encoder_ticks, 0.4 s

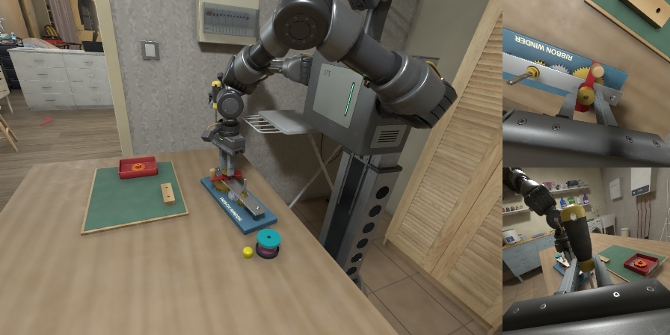R joints 84 78 -111 126 14 16 -108, 478 -233 216, 45 89 -5, 89 -45 0, 26. L joints 118 -3 -131 99 -45 21 -149, 499 38 86, 0 0 -100, 35 -94 0, 31. Torso joints 705. Base. Camera 672 700 462, -32 -82 -47, -95 32 8
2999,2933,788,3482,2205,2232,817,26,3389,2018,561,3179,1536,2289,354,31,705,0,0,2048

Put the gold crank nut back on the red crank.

2999,2932,788,3481,2205,2232,818,0,3393,2012,549,3179,1551,2292,264,0,705,0,0,2048
